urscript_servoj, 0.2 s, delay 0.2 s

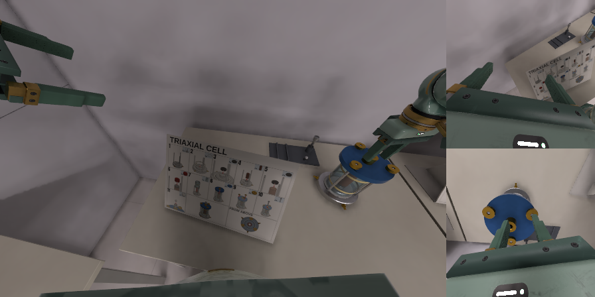R joints 43 77 -26 105 134 -135 66, 384 -472 1109, -1 -1 -100, -9 100 -1, 46. L joints 80 72 -30 135 -116 93 -24, 396 230 1347, 69 -45 -57, -71 -59 -40, 110. Torso joints 410. Base. Camera 122 -4 1446, 68 -3 -73, -4 -100 0
servoj([0.7496, 1.3516, -0.4581, 1.8335, 2.3339, -2.3483, 1.1548]) # right
rq_move(147) # right
servoj([1.3986, 1.2538, -0.5210, 2.3617, -2.0160, 1.6254, -0.4271]) # left
rq_move(0) # left
set_torso([0.410])
set_base([0.000, 0.000, 0.0000])

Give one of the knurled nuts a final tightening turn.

servoj([0.6573, 1.2428, -0.3506, 1.8765, 2.3256, -2.4511, 0.6923]) # right
servoj([1.3964, 1.2548, -0.5203, 2.3624, -2.0156, 1.6236, -0.4267]) # left
set_base([0.000, 0.000, -0.0001])
